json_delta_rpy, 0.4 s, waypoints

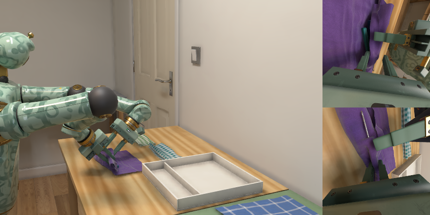R 503 -62 40, 65 12 -75, 76 0 65, 14. L 516 -8 60, -72 -10 -69, -69 0 72, 39. Base. Camera 189 -1307 521, 39 90 -21, 92 -40 -1

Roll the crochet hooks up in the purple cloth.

{"right": {"position": {"x": 0.1, "y": -0.1, "z": -0.2}, "grip": 0.10}, "left": {"position": {"x": 8.0, "y": 33.0, "z": 12.4}, "rotation": {"roll": -0.2, "pitch": -5.1, "yaw": 0.0}, "grip": 0.45}}
